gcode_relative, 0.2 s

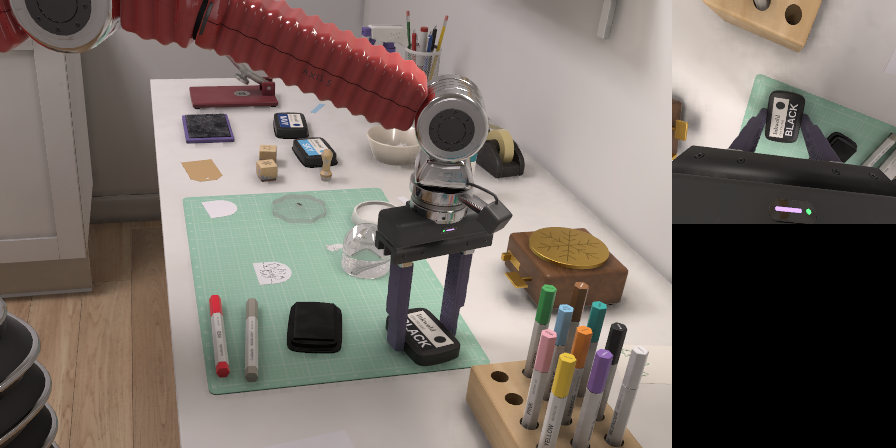R 361 -693 17, -1 0 -100, -84 54 0, 62. Camera -376 -991 577, 76 44 -47, 53 -85 6

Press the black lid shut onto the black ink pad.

G91 G1 X0.1 Y0.9 Z10.9 A0.0 B0.0 C-1.0 S50.9
